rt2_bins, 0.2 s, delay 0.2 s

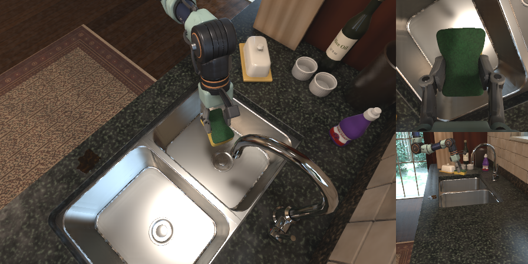R 329 -160 310, 28 -14 -95, -44 -90 0, 46. Base. Camera 465 -407 836, -27 33 -90, 75 66 2

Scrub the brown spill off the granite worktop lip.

0 128 128 128 128 128 128 136 128 87 127
